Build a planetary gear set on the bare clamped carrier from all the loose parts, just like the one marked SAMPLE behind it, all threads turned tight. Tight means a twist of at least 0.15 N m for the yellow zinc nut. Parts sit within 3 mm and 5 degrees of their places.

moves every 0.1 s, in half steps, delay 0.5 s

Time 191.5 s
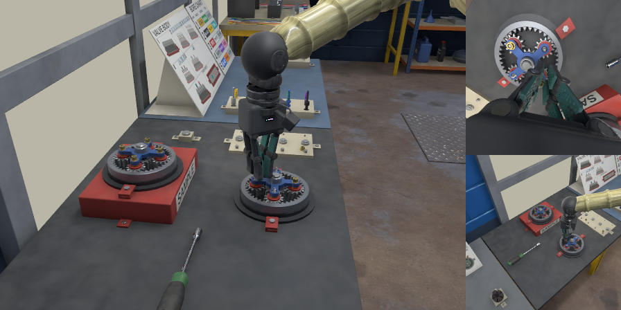C528 R514605434500600499410500456009e616514492

hold
R493500498500544500500e493494495
R489500496500586500500
R486500498500604500500e485476484
R486500501500606500500e488476484
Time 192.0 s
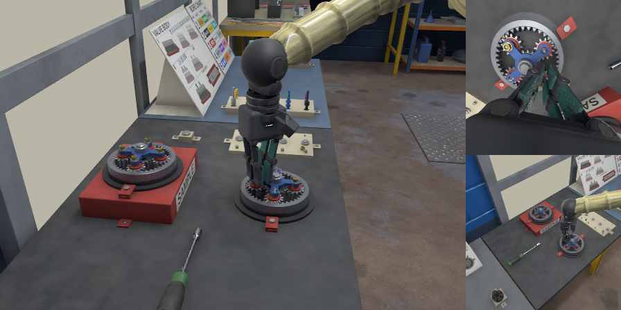C528 R514608434500600499410500456009e615515492

R488500504500608500500e486476483
R488500507500610500500e491472482
R489500509500610500500e491470482
R492500512500610500500e492470481
R494500512500610500500e495468481
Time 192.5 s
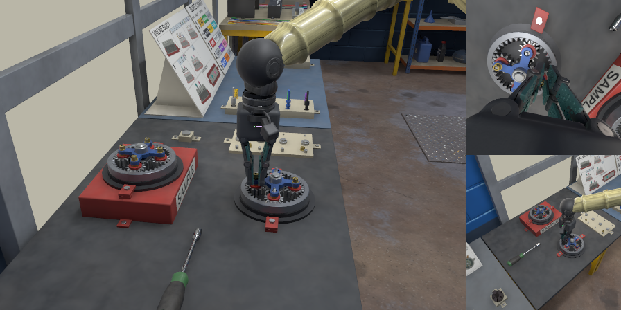C528 R512608434500600499401500515009e613512489

R497500512502610499500e497466480
R500500513502610499500e497464477
R503500513500610500500e503462478
R507500512500610500500e500460474
R509500511502610499500e499456470
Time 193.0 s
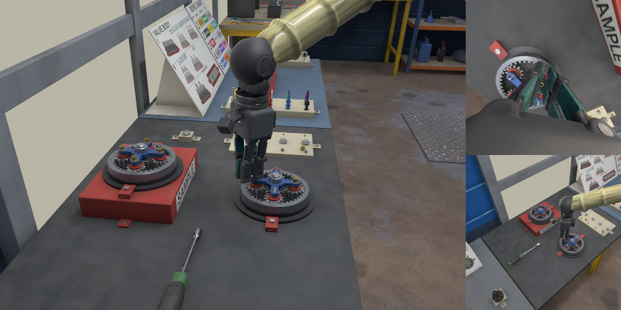C528 R509608436500600499461501592009e610504485

R512500508500610497500e497456467
R513500507499612498500e497454464
R515500503500610500500e495450458
R516500500502610499500e492448451
R516500498500610497500e488446446
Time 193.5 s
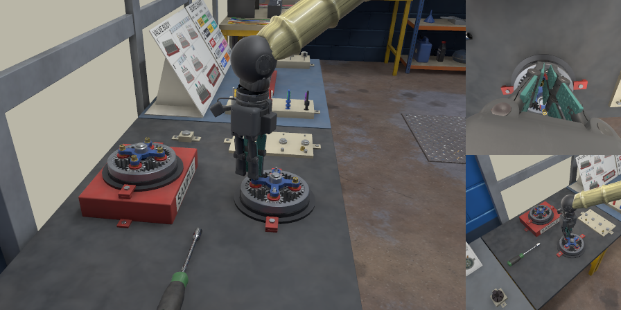C528 R509608440499600499559501581009e610495479

R513500494499608498500e484446441
R509498495499574498500e486462457
R503498498500530497500e492486481
hold
hold
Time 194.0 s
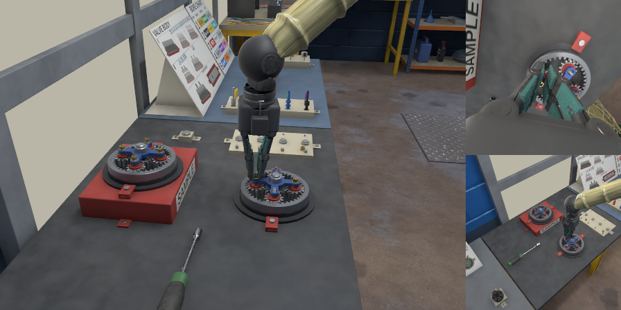C528 R513608441499600500600501491009e609483469

R500498500500498500510
R500498500500500500505
hold
hold
R499500498500496500500
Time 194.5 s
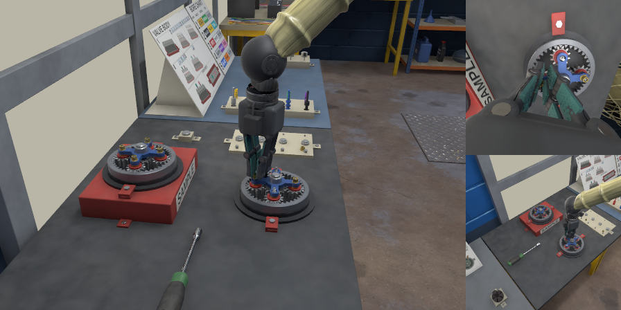C528 R514609441500600500586500450009e607475461

R494500499500458500500
R488500502500412500500e511544550
R487502503500390500500e513558561
R486502501501386502500e511558555
R485500494501384502500e506554546
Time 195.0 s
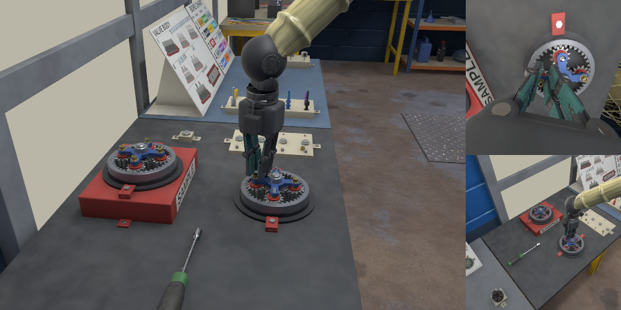C528 R514608441500600500586500450014e607475461

R487498490500386500500e503550539
R490500490500386500500e500548536
R491502489501386502500e499544531
R493500488501388502500e498540527
R495498484502390499500e497538522
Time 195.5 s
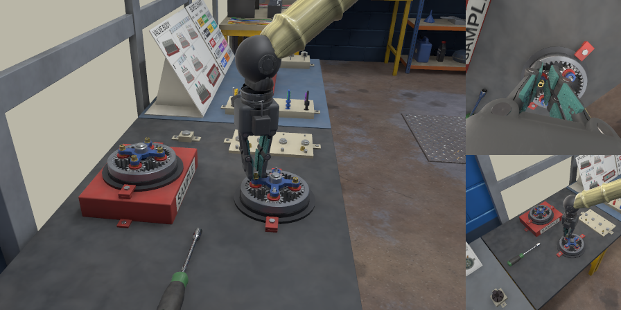C528 R511609441500600500595500532014e609486472

R498500484502390499500e502534522
R503502485500390500500e503532520
R504500486500392500500e506530521
R507500487500392500500e508530519
R510500487501390502500e509528518
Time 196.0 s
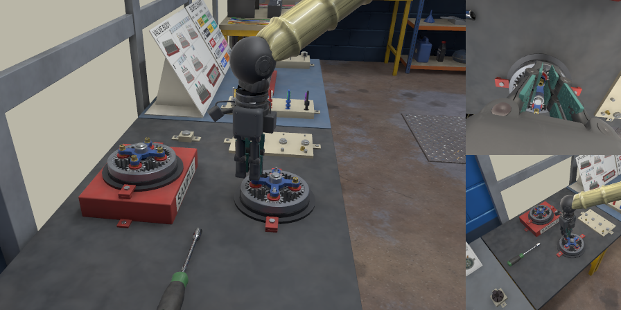C528 R509608439500600500519500598014e610498481

R513500490500390500500e512528518
R513498494500392500500e511528517
R513500497500394500500e515528519
R514500499501394502500e514526517
R512500498503414500500e510520513
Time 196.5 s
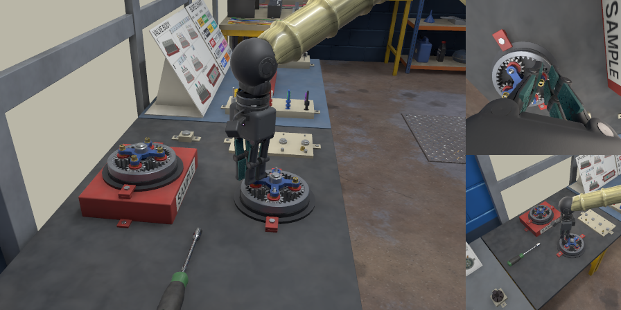C528 R510609435500600500427500568014e610506486

R506500501502456499500
R500500500500488500485
hold
hold
hold
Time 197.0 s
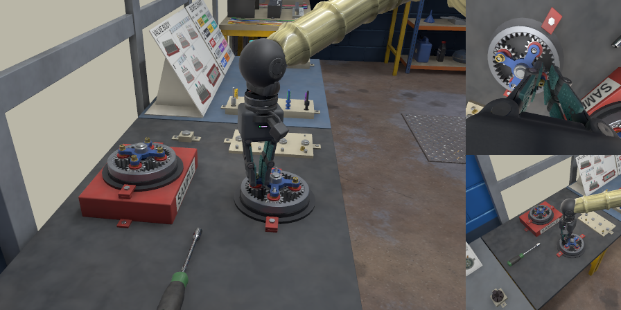C528 R513608434500600500403500476014e614514491

R498498497499520498500
R493498498499560498500
R488500497500592500500e486478486
R487500500500606500500e488478484
R487500503500608500500e489474483
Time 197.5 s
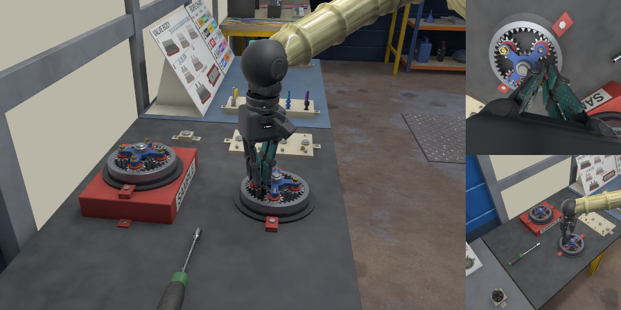C528 R513609434499600500406499466009e615515492

R488500504500608500500e489472483
R489500509500608500500e492472483
R490500510500610500500e494470482
R494498512500610500500e496470482
R497498512501608502500e498468481
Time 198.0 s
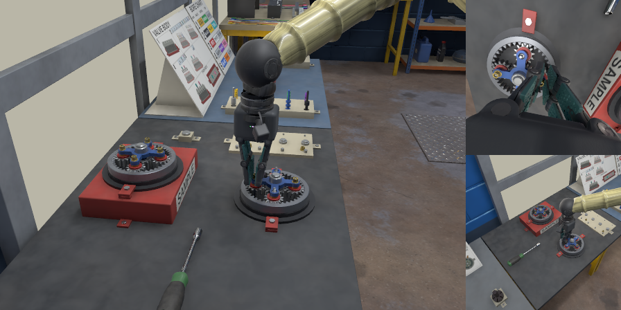C528 R511609434500600500406500533009e612511489

R500498513501608502500e498466478
R503498513500610500500e499464476
R506500513499612498500e497462474
R507498512500614497500e498458471
R510498510502614499500e498456468
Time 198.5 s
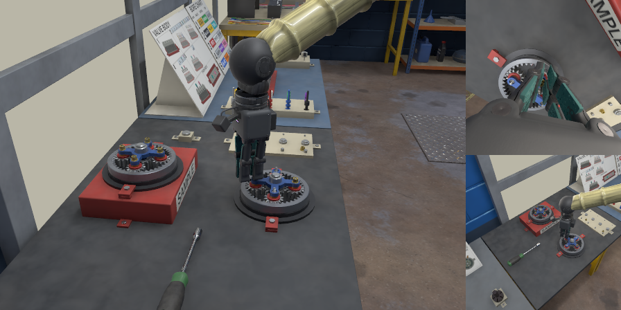C528 R509609437500600499478501598009e610504484

R511498507502612499500e497452464
R514498504500614500500e495448458
R514498502499614498500e493446452
R514498499499614498500e491444446
R515498496500608497500e487446442
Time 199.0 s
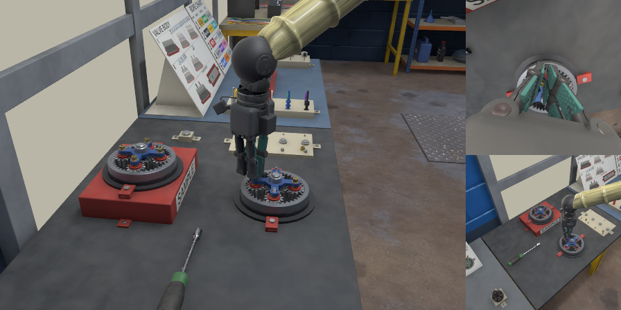C528 R510609440500600499573501568009e610494478

R509498495502572499500e489464460
R503498498502528499500e495486484
hold
hold
R500498500500500500510
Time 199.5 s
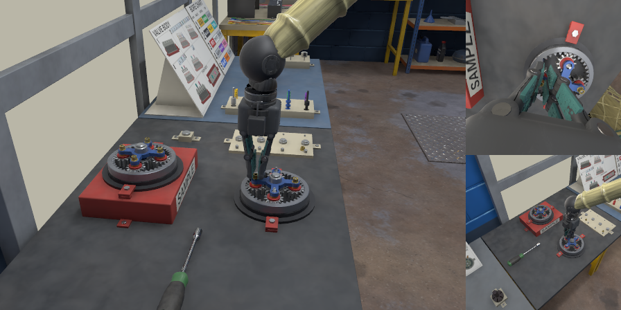C528 R513609441499600499595501470009e609481467

R500498500500500500505
hold
hold
R497500500500478500500
R493500501500434500500
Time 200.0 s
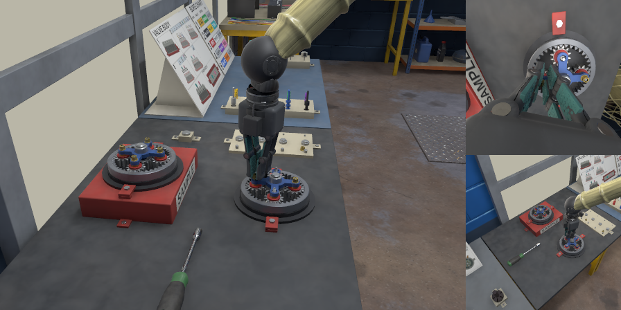C528 R514609441500600500586500450009e607476462

R487500503500398500500e512552554
R487500503500386500500e512560560
R486500498500386500500e507556551
R487500493503386500500e501550540
R487500490503386500500e500548536
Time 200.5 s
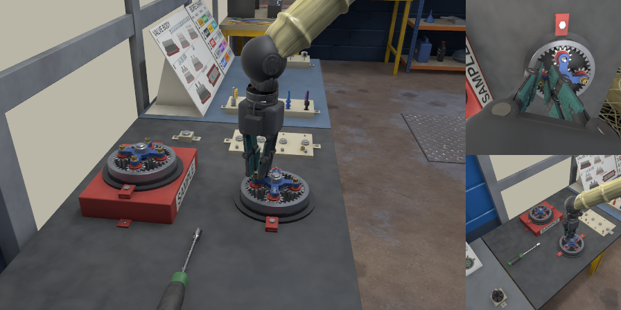C528 R514608441500600500592500461014e608477463

R489500489500386500500e499546531
R493500488500386500500e498542527
R494500487500388500500e500538523
R498500484500390500500e499536521
R500500484500392500500e501534520
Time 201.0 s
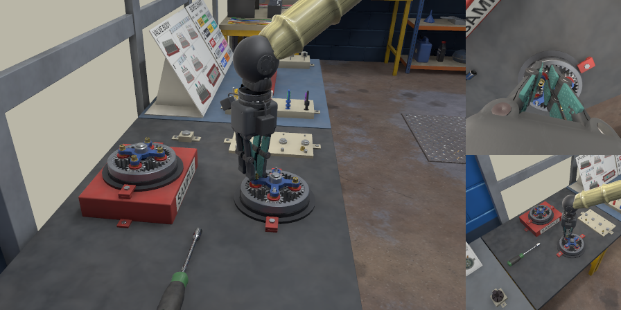C528 R510609441500600501580500560014e610491476

R504500486501392502500e502532519
R507500487501392502500e506528518
R508500488501392502500e506528518
R511500489502390499500e506530518
R512500493502390499500e508528517
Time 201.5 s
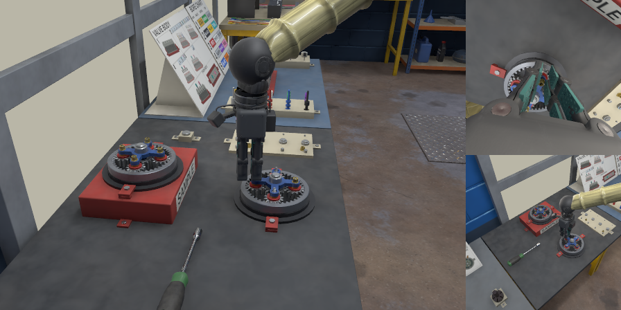C528 R509609437500600500488500599014e610502483

R512500496500392500500e511528517
R513500497500394500500e514526517
R514500499500400500500e514524514
R508500501500436500500e510516510
R503500500500476500485
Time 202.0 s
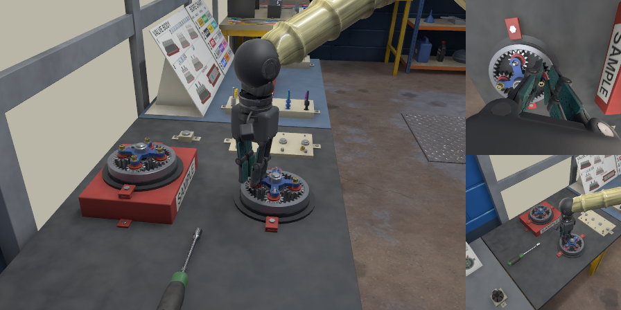C528 R511609434500600500410500543014e611509488

hold
R499500498
R500500500500500500500
R499500498500504500500
R496498498500538500500
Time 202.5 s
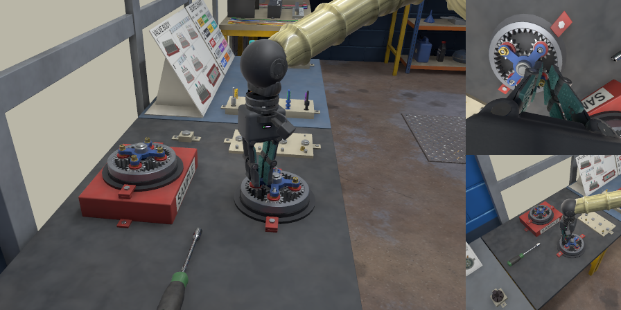C528 R514609434500600500406500466014e614516492

R490498497500580500500e489482489
R487500500500602500500e486478486
R486500501500608500500e488474484
R488500504500608500500e489474483
R488498507500608500500e492472483
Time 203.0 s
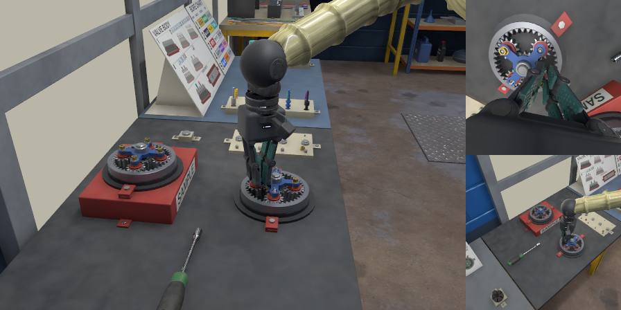C528 R513609434500600500405500470009e614516492

R490498510500608500500e494472482
R493498511500610500500e495470481
R494498512500610500500e498468481
R498498514500608500500e497466480
R500498513502608499500e498464478
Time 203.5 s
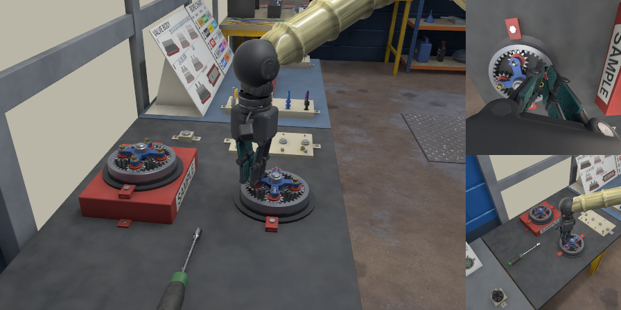C528 R510609435500600499420500560009e611510488

R504498512502610499500e498464478
R507498512502612499500e500460474
R510498510500614500500e500456472
R512498508500614500500e500454467
R512498506499614498500e496452462
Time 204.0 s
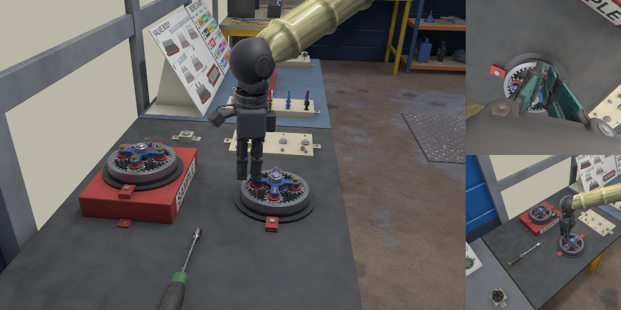C528 R508609438500600499509501600009e610502483

R515498503499614498500e495450458
R514498499500614497500e492446451
R515498496500614497500e487444444
R512498496499592498500e489454450
R506498495500548500500e493474472
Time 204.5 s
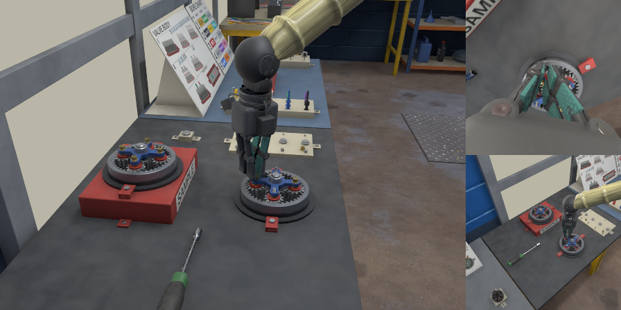C528 R511609441499600500591501542009e610491477

R502498499
hold
hold
R500498500500500500510
R500498500500500500505
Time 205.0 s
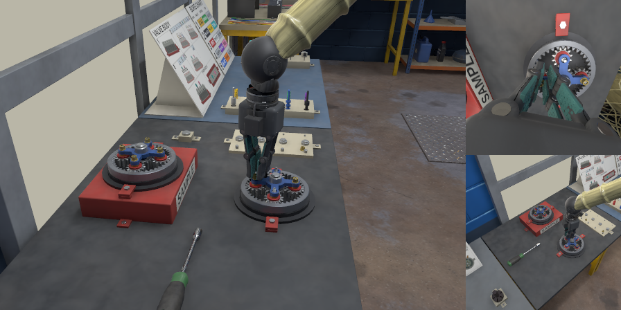C528 R514609441499600500587501451009e608478464

hold
hold
R497500500500478500500
R493500501500434500500e507534535
R488500502502400499500e510552551
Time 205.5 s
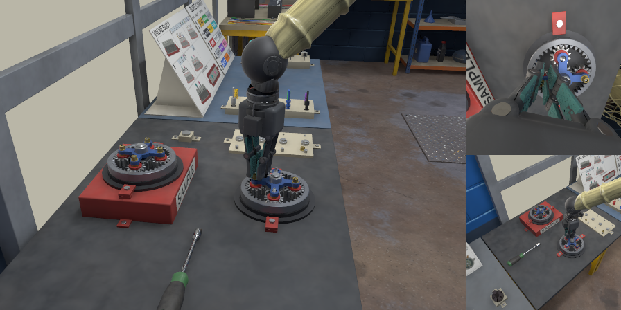C528 R514609441500600500586500450015e608477463

R484500502502388499500e508556552
R483500498500386500500e503554546
R487500493500386500500e504550540
R490500490501386502500e502546534
R490500490501386502500e500544528
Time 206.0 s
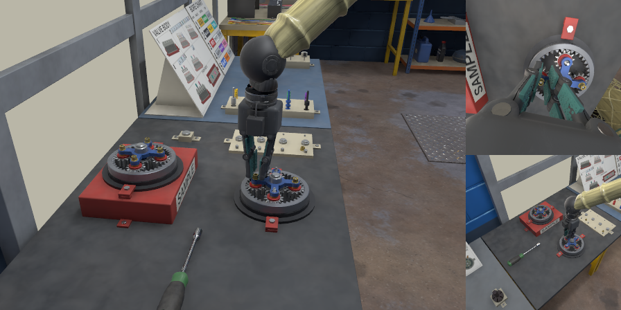C528 R513609441500600500598500479014e609480467

R490500487500386500500e498540527
R493500485502388499500e497538522
R498500484501390502500e501534520
R502500483500390500500e503532520
R504498486500390500500e506530521
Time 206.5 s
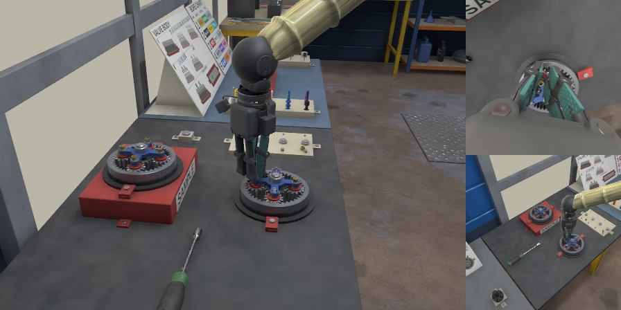C528 R510609440500600500566500575014e610494478

R506500488500392500500e504530518
R508500488501392502500e509528518
R511500489501392502500e508528517
R514500492502390499500e508528517
R513502494502392499500e508530517
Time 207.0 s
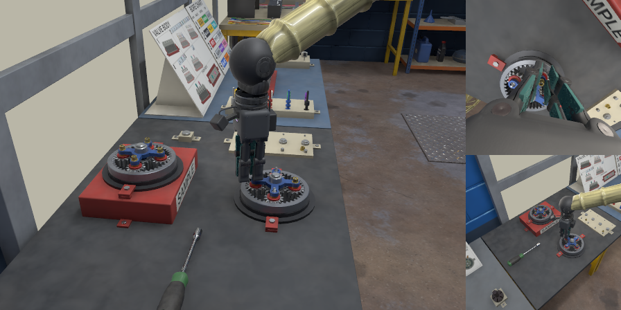C528 R509609436500600500469500595014e610504484

R512500498500394500500e512526516
R513500500500400500500e514522514
R508500501500434500500e510514510
R503500500500474500485
hold
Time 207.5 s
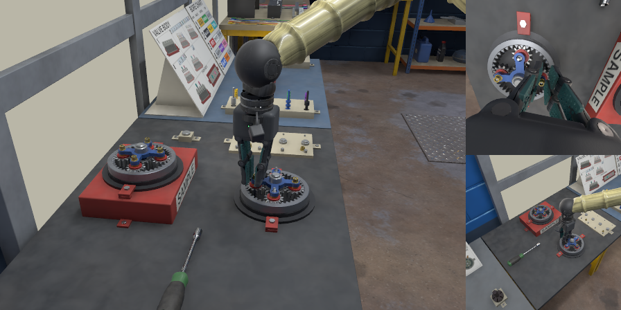C528 R511609434500600500403500524014e612511489

hold
hold
R499498498500506500500
R495498497500540500500
R490498497500580500500e489482489
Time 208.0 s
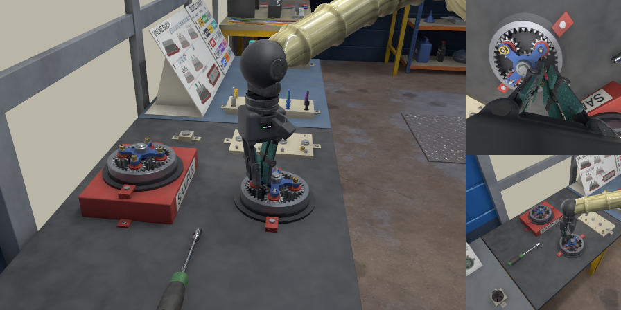C528 R513609434500600500406500465010e614516492

R486498498500600500500e487480487
R486498501500606500500e488476484
R488498504500608500500e489474483
R488498507500610500500e492472483
R489498509501610502500e495470484
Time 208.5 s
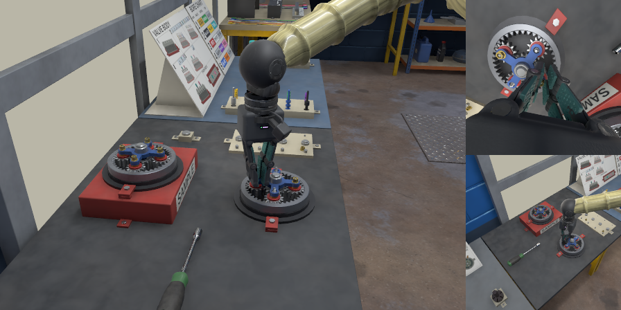C528 R513609434500600500401500485009e614515491

R493498511501608502500e494470482
R494498512500608500500e496470482
R497498512500608500500e498468481
R500498513500608500500e498466478
R503498513500608500500e500464477
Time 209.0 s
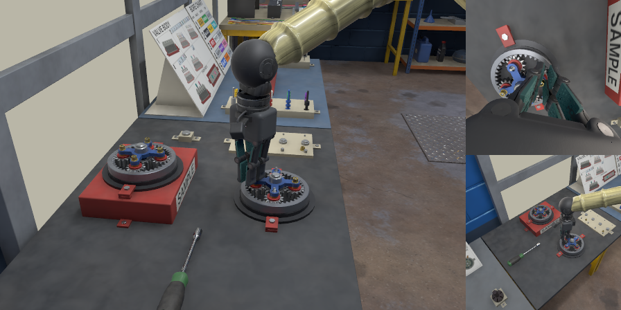C528 R509609435500600499434501575009e611509487

R506498511502608499500e500462477
R509498511502610499500e499460473
R510498510499612498500e499456470
R512498506499614498500e498454466
R514498504500614497500e496450460
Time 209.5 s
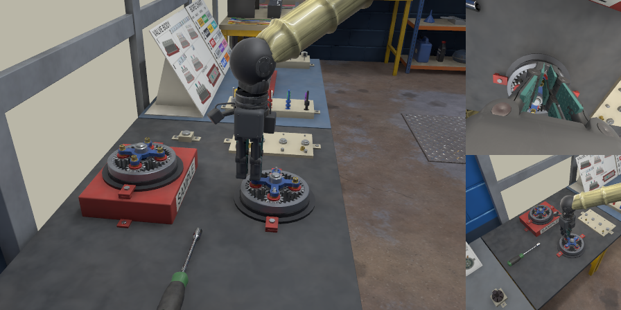C528 R509609439500600499528501596009e610501483

R516498500500614497500e494446454
R516498498500614500500e491444446
R512498496500596500500e489450450
R506498498500552497500e492474471
R502498499500516497500
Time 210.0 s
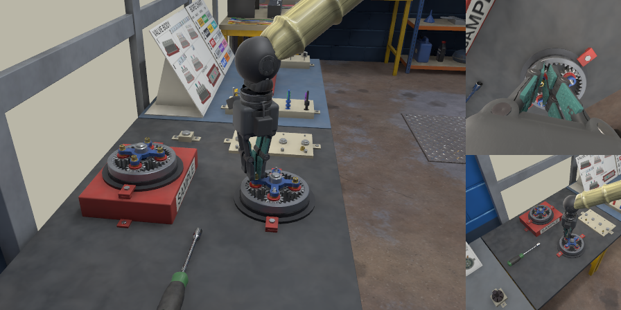C528 R511609441499600499597501524009e610490476

hold
hold
R500498500500500500510
R500498500500500500505
hold
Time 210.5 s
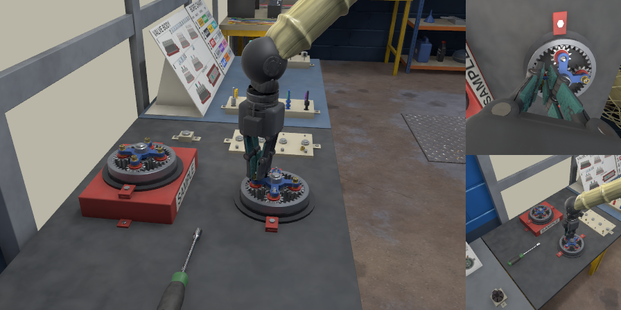C528 R514609441500600500587500450009e608478464

hold
R499500498500482500500
R493500501500438500500e507532535
R487500503500402500500e511550553
R485500504501388502500e508556552
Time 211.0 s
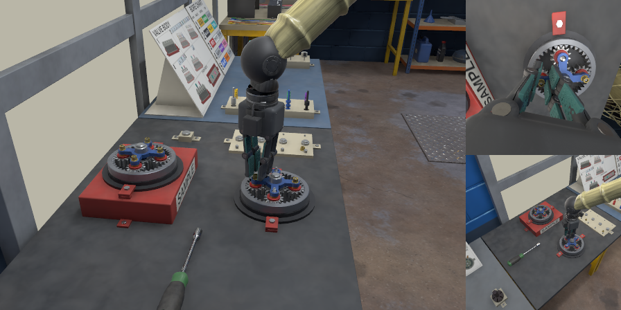C528 R514609441500600500586500450015e608478464

R486500498501386502500e505552545
R487500493502386499500e501550537
R487500490502386499500e499546531
R489500489500388500500e500542528
R493500488501390502500e500538526
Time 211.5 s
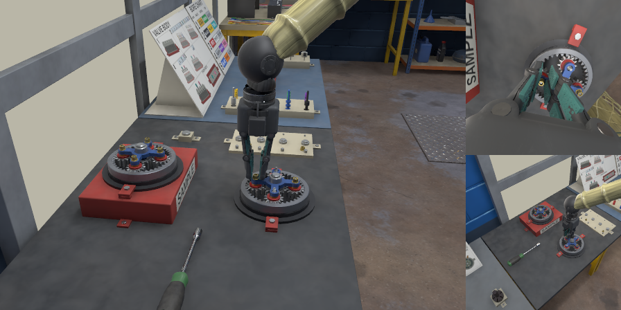C528 R512609441500600500600500498014e609484470

R496500485501392502500e500536523
R496500485500392500500e496534518
R499500486500390500500e499532518
R503500485500390500500e502532519
R507500487501392502500e504532518
